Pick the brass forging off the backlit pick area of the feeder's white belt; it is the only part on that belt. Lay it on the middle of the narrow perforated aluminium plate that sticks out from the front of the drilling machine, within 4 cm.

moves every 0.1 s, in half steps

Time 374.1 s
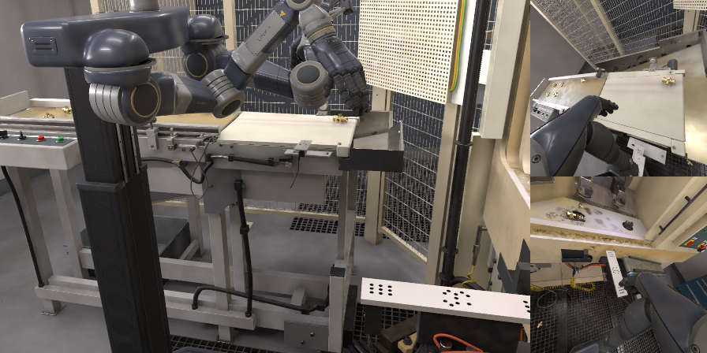C522 R543557502503598518558513420096t515488623i521606624m504606625r487607622l472604602e471557529 L537560616512599496544491411096t515512623i521394624m504394625r487393622l472396602e526555535

R496498498 L496498498
Lm500502500
Li498500500m500519499r500511501l500502501
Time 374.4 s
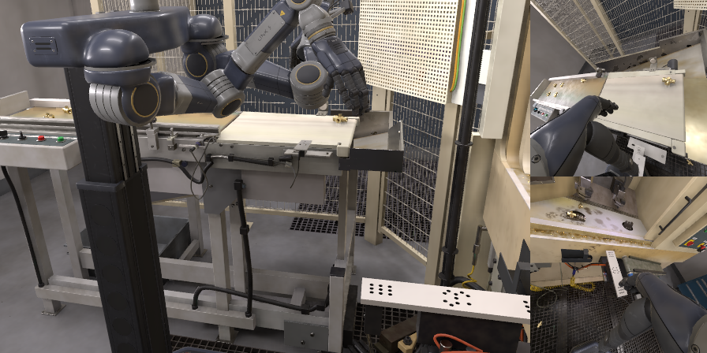C522 R543557502503598518558513420096t515488623i521606624m504606625r487607622l472604602e471557529 L537560616512599496544491411096t515512623i521394624m504396625r487394622l472396602e526555535

Li496500500m500544485r500542494l502524507
Li495500500m502554462r502563467l506554496
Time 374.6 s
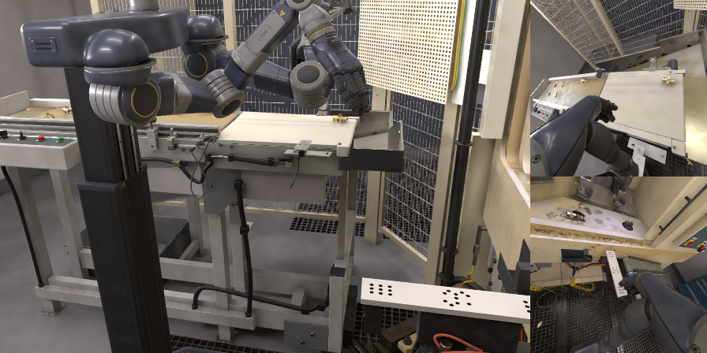C522 R543557502503598518558513420096t515488623i521606624m504606625r487607622l472604602e471557529 L537560616512599496544491411085t515512623i518395624m504429617r487424619l473412608e526555535

Lm502540457r503550448l507560468
Li498500500m502516470l505537455
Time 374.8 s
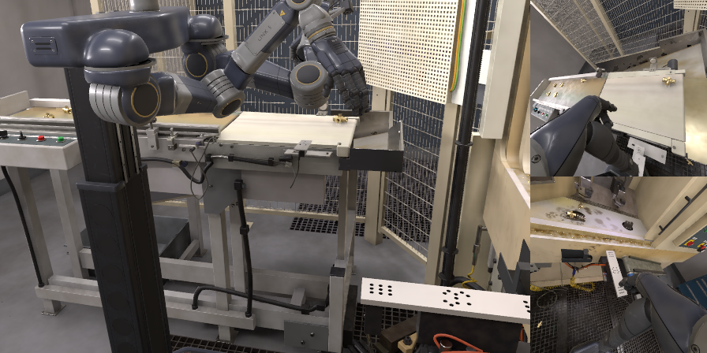C522 R543557502503598518558513420096t515488623i521606624m504606625r487607622l472604602e471557529 L537560616512599496544491411072t515512623i516396624m506455585r490460580l478459585e526555535

Ll501510466
Lm500501494l500500486
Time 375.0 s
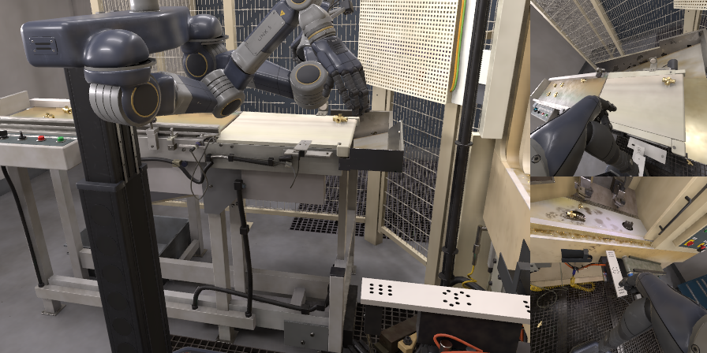C522 R543557502503598518558513420096t515488623i521606624m504606625r487607622l472604602e471557529 L537560616512599496544491411072t515512623i515395624m506456578r490461571l478462564e526555535

Lt500499500i500501500m500500496r500499495l500499494
L503504507502498499500t500491501i500509501m500500497e499498496
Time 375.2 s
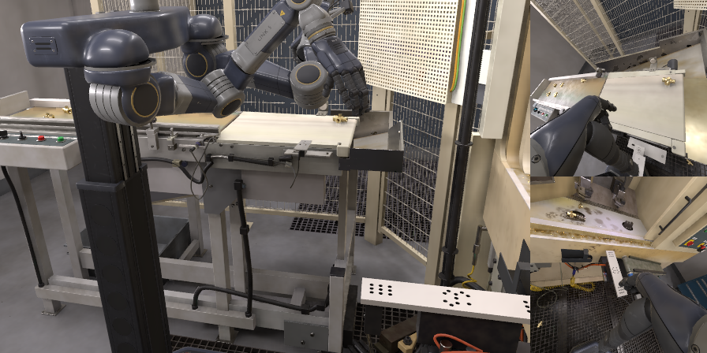C522 R542557502503598518558513420096t515488623i521606624m504606625r487607622l472604602e471557529 L537560616512599496544491411070t515511623i515396624m506456575r490460568l479461561e526555535

L510514522505494496500t500491502i500509502m500500498e500492497
L517526537508490491500t500476503i500523503m500500497r500500497l501500497e502502506
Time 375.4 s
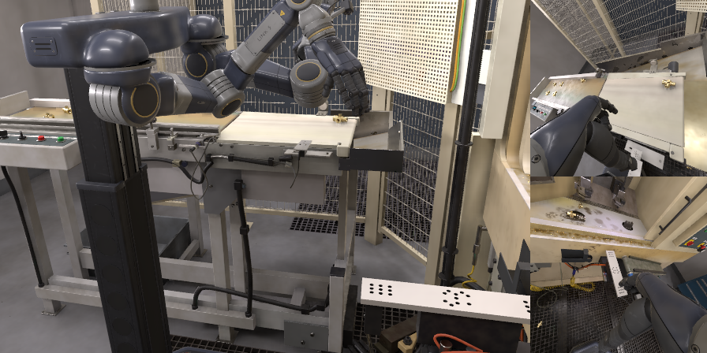C522 R542557502503598518558513420096t515488623i521606624m504606625r487607622l472604602e471557529 L539562619514599498547492412059t515504625i515404626m506456574r490460566l479461560e526554535

L524534552511486488500t500494501i500506501m500500499r500500499l500500499
L530542563514482489500t500483500i500517500m500500498r500500498l500500498
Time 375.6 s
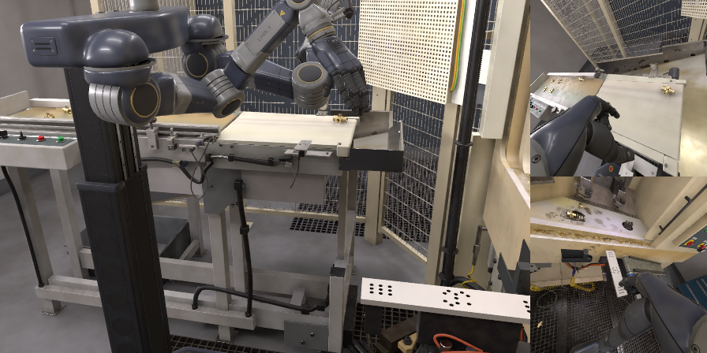C522 R542557502503598518558513420096t515488623i521606624m504606625r487607622l472604602e471557529 L542565624517598502550493414043t515493626i515414627m506456573r490460565l479461558e527556537

L533548569514480489500t500508498i500491498m500500501r500500501l500500501
L534548568517480489500t500495500i500504500m500501500r500499500l501500500
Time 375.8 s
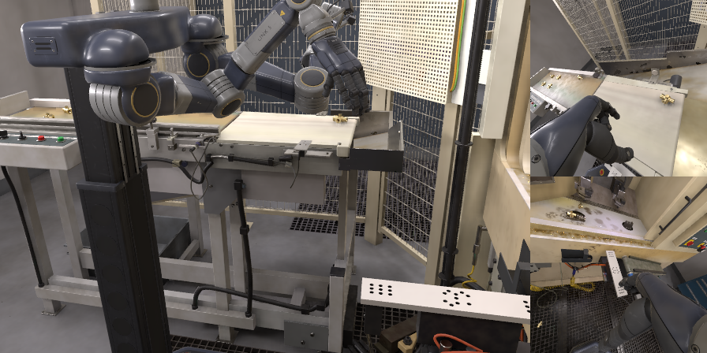C522 R543557502503598518558513420096t515488623i521606624m504606625r487607622l472604602e471557529 L547572634522597510558496418044t515494625i515413626m506456573r490460565l479461559e528560541

L533546566517482489500t500511499i500488499m500500502r500500502l500500501
R497500497 L530546563515482490500r500500501l500500501
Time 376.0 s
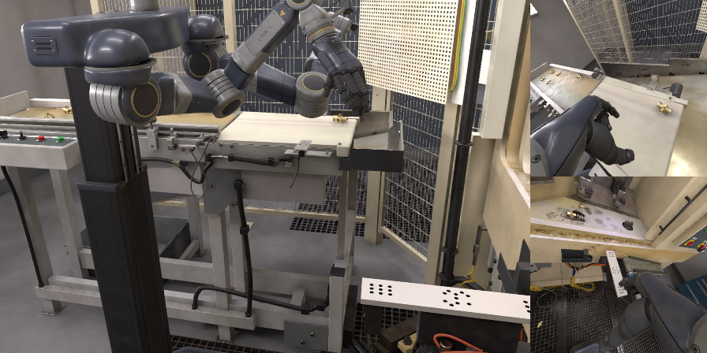C522 R543557502503598518558513420096t515488623i521606624m504606625r487607622l472604602e471557529 L551577642524595518563498422048t515496625i515410626m506457574r490460566l479461559e528563545

L528546560515482490500
L528544557515484490500
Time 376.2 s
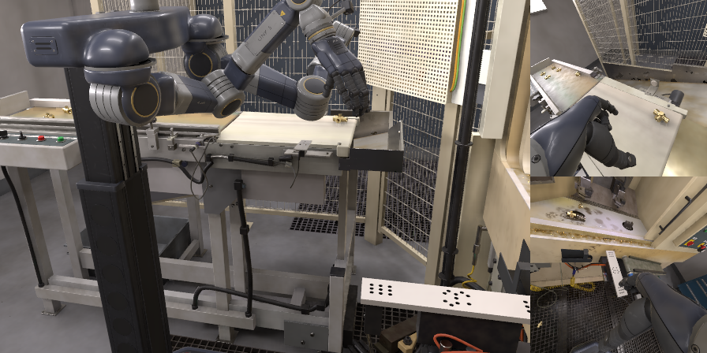C522 R543557502503598518558513420096t515488623i521606624m504606625r487607622l472604602e471557529 L554581647525594523567500426055t515500625i515406626m506456574r490460566l479461559e529567549

L527544553514484491500
L525544549515486493500
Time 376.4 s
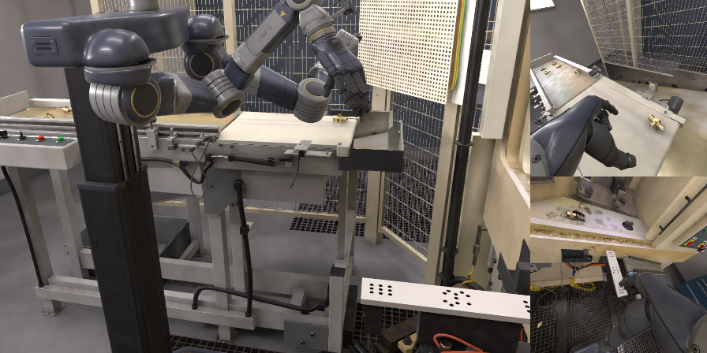C522 R543557502503598518558513420096t515488623i521606624m504606625r487607622l472604602e471557529 L558588655526591531572502431056t515501625i515405626m506456574r490460566l479461560e529569554

L523542548515486493500
R496498498 L521540545513486494500
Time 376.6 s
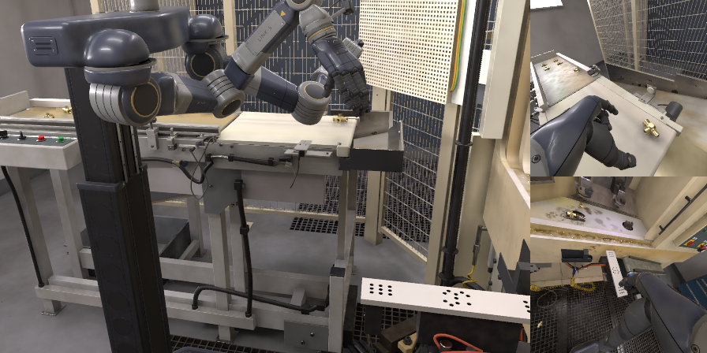C522 R543557502503598518558513420096t515488623i521606624m504606625r487607622l472604602e471557529 L561592660527589537576504435056t515501625i515405626m506456574r490460566l479461560e528572558

L520540543513486494500
L519540539512488496500
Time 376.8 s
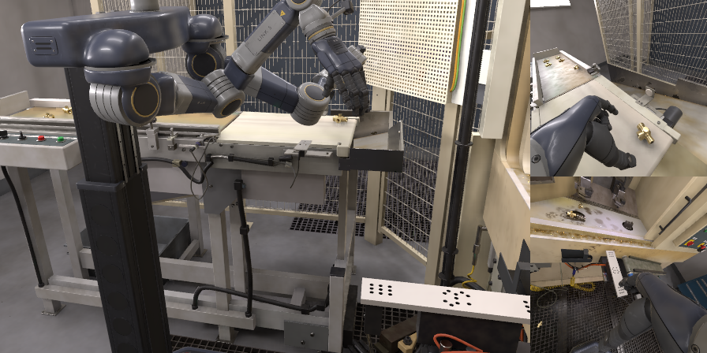C522 R543557502503598518558513420096t515488623i521606624m504606625r487607622l472604602e471557529 L563597665526587543579506440056t515501625i515405626m506456574r490460566l479461560e528574562

L519540536512488496500
L515536531512490496500
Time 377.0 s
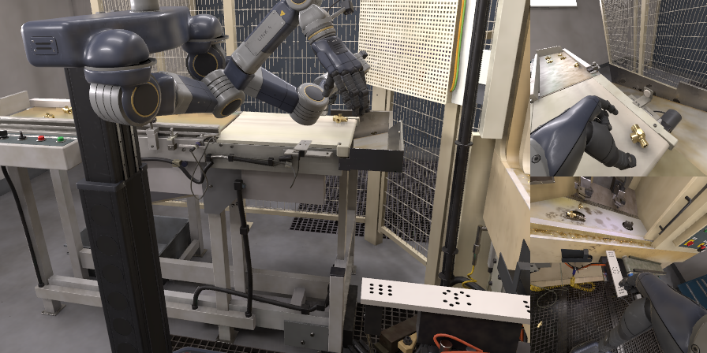C522 R543557502503598518558513420096t515488623i521606624m504606625r487607622l472604602e471557529 L566602670525584547582507444056t515501625i515405626m506456574r490460566l479461560e528575567

L509530524509492498500
L504522515506494498500
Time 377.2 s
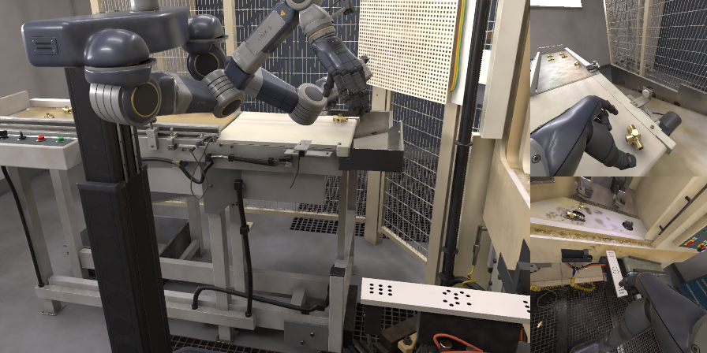C522 R543557502503598518558513420096t515488623i521606624m504606625r487607622l472604602e471557529 L566604672524583550583508446056t515501625i515405626m506456574r490460566l479461560e527576570

L503512507503496497500
L501504504502498499500
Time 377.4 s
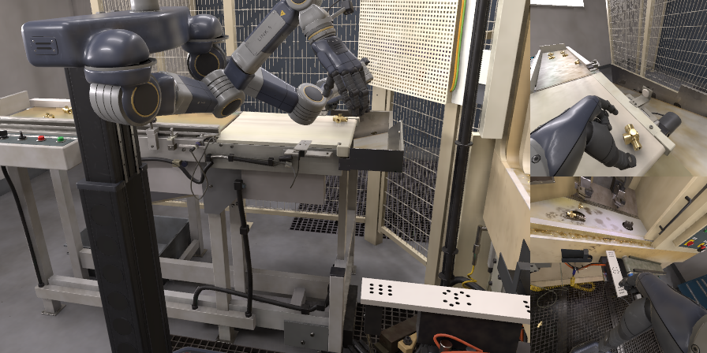C522 R543557502503598518558513420096t515488623i521606624m504606625r487607622l472604602e471557529 L567606673524582551585508447056t515501625i515405626m506456574r490460566l479461560e527576572

L498500501
L497500500502500499500
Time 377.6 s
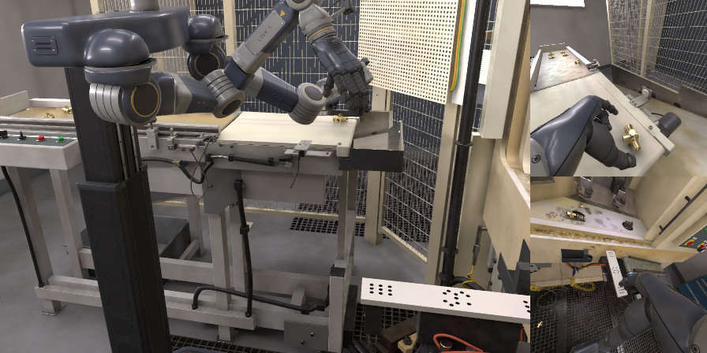C522 R543557502503598518558513420096t515488623i521606624m504606625r487607622l472604602e471557529 L567607674524582552585508448056t515501625i515405626m506456574r490460566l479461560e527576572

hold
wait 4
L495496497
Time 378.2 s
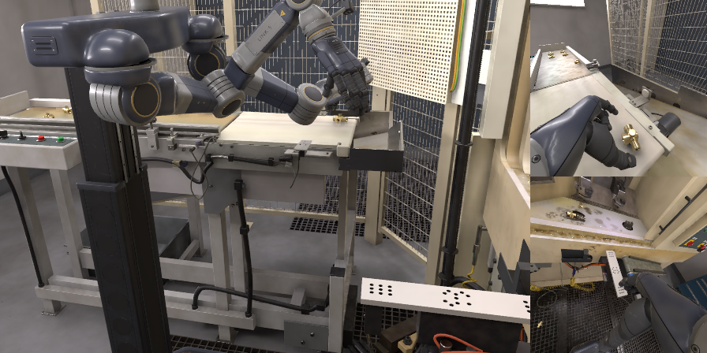C522 R543557502503598518558513420096t515488623i521606624m504606625r487607622l472604602e471557529 L567607674524582552585508448056t515501625i515405626m506456574r490460566l479461560e527576572

L495494497
hold
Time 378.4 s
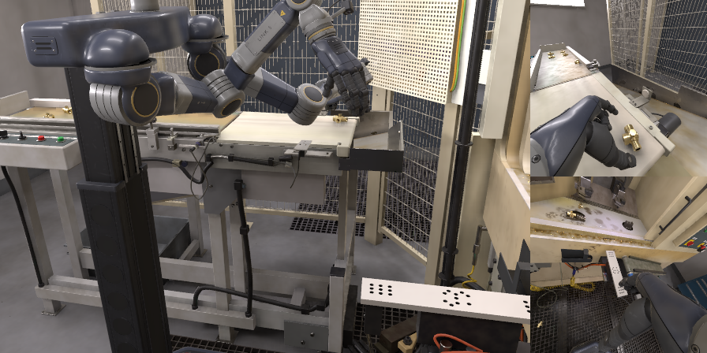C522 R543557502503598518558513420096t515488623i521606624m504606625r487607622l472604602e471557529 L567606673524582552585508448056t515501625i515405626m506456574r490460566l479461560e527576572

hold
L496498498
Lt500498500i500502500
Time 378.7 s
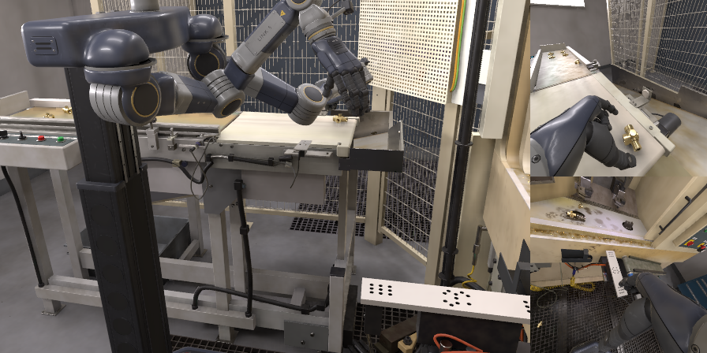C522 R543557502503598518558513420096t515488623i521606624m504606625r487607622l472604602e471557529 L567606673524582552585508448056t515501625i515405626m506456574r490460566l479461560e527576572

L501510504t500496500i500504500
L504522512i500504500
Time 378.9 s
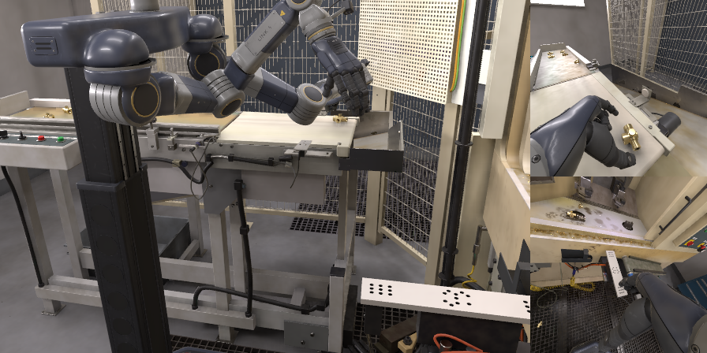C522 R543557502503598518558513420096t515488623i521606624m504606625r487607622l472604602e471557529 L568608674524582552585508448051t515498625i515408626m506456574r490460566l479461560e527576573

L505528516t500501500i500499500
L505530519t500491500i500509500m500500499r500500499l500500499
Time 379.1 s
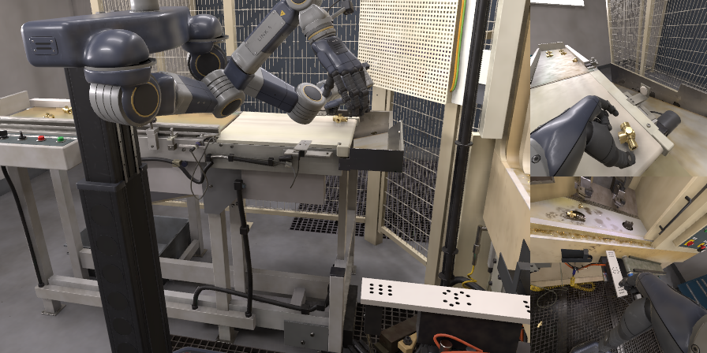C522 R543557502503598518558513420096t515488623i521606624m504606625r487607622l472604602e471557529 L569612676524582552585509448051t515499625i515408626m506456574r490460566l479461560e527576575

L505528516500498500500t500499500i500502500m500501500r499500500l501500500
L504522512t500489500i500511500m500500499r500500499l500500499
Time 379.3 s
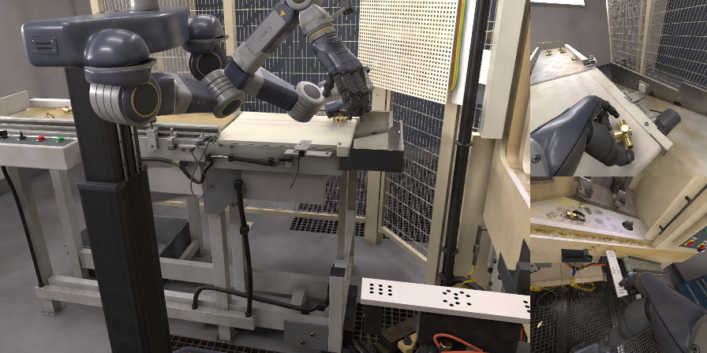C522 R543557502503598518558513420096t515488623i521606624m504606625r487607622l472604602e471557529 L569614678524582552585509448044t515494625i515414626m506456574r490460566l479461559e526576579

L501512507t500502500i500497500m500500501r500500501l500500501
L498504504
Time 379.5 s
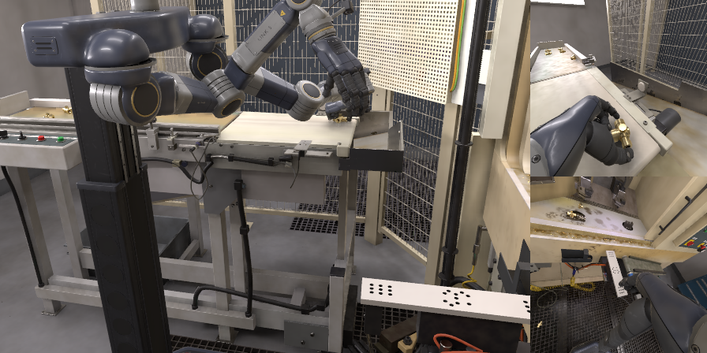C522 R543557502503598518558513420096t515488623i521606624m504606625r487607622l472604602e471557529 L570616679523582552585509449042t515492625i515414626m506456574r490460566l479461559e526576581

hold
hold
Lm500500499
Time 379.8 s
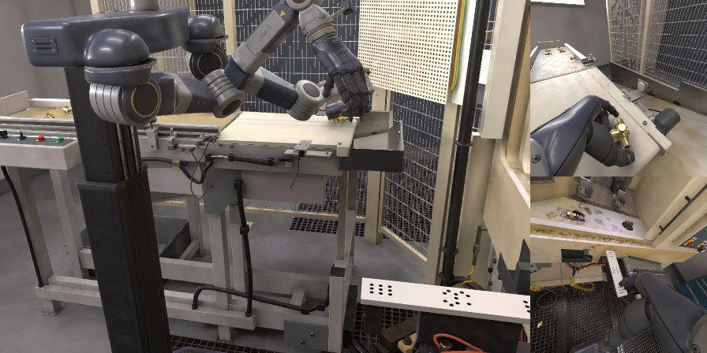C522 R543557502503598518558513420096t515488623i521606624m504606625r487607622l472604602e471557529 L570616679523582552585509448047t515495625i515411626m506456575r490460567l479461560e526576581

hold
Lt500499500i500501500
Lt500498500i500503500
hold
Lt500498500i500503500
Lt500498500i500503500
Lt500498500i500503500
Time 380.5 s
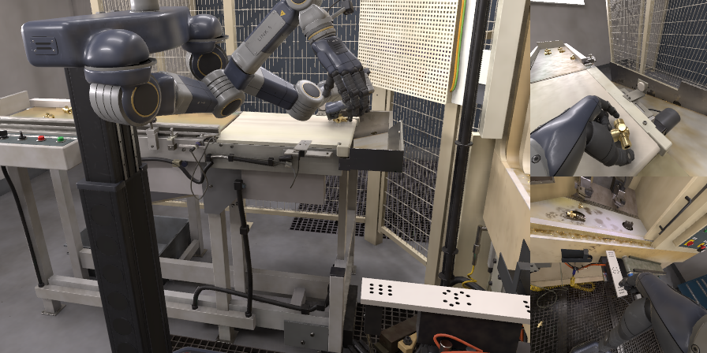C522 R543557502503598518558513420096t515488623i521606624m504606625r487607622l472604602e471557529 L570616679523582552585509448042t515493625i515415626m506456574r490460567l479461560e526576581

Lt500498500i500503500
Lt500498500i500504500
Lt500497500
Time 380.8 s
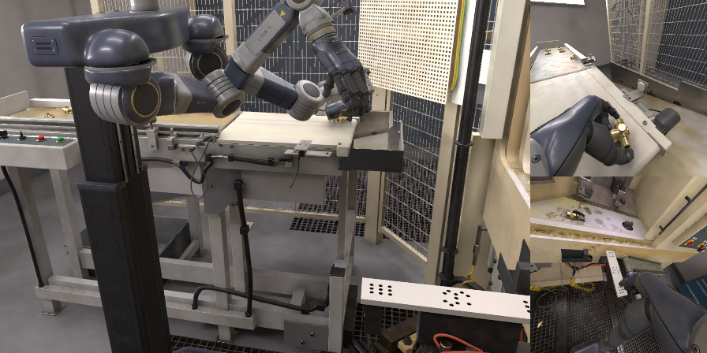C522 R543557502503598518558513420096t515488623i521606624m504606625r487607622l472604602e471557529 L570616679523582552585509448039t516491625i515418626m506456574r490460567l479461560e526576581

Li500504500
Lt500498500i500505500
Lt500497500i500505500
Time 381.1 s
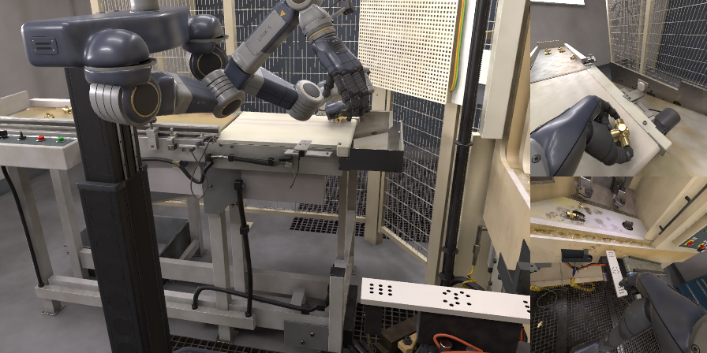C522 R543557502503598518558513420096t515488623i521606624m504606625r487607622l472604602e471557529 L570616679523582552585509448035t515489625i515421626m506456574r490460567l479461560e526576581

Li500500499
Lt500501500i500502500
Lt500491499i501511498m500500499r500500498l500500499
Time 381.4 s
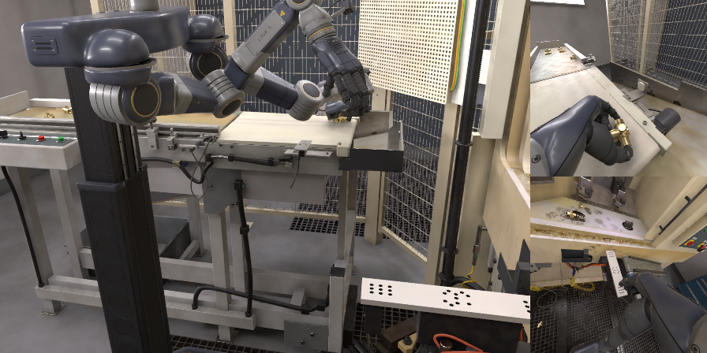C522 R543557502503598518558513420096t515488623i521606624m504606625r487607622l472604602e471557529 L570616679523582552585509448035t515489625i515421626m506456574r490460567l479461560e526576581

L497498497t501480497i502522496m500500497r500500497l501500497
Lt502471494i503530492r500500497
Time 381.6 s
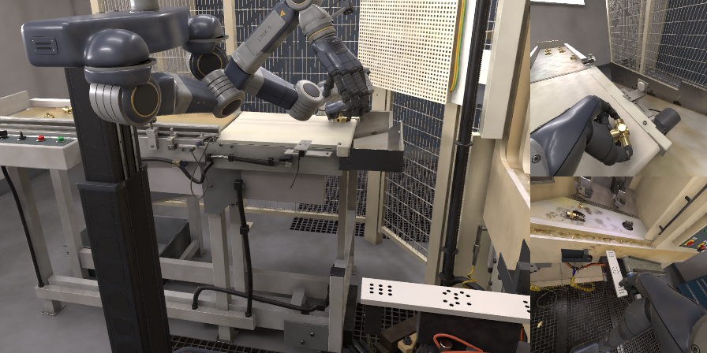C522 R543557502503598518558513420096t515488623i521606624m504606625r487607622l472604602e471557529 L570616679523582552585509448032t515487625i515424625m506456572r490460564l479461558e526576581

L497488497m500500497r500500497l501499497
L497476497t502470494i504530492m500500497r500500497l501500497
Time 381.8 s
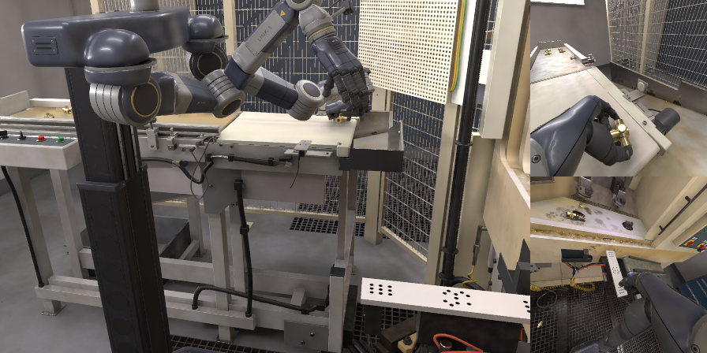C522 R543557502503598518558513420096t515488623i521606624m504606625r487607622l472604602e471557529 L570615679523582552585509448032t515487625i514424625m506456570r490460563l479460556e526575581

L497460493m500500497r500500497l500500498
L496450488m500500497r500500497l500500498
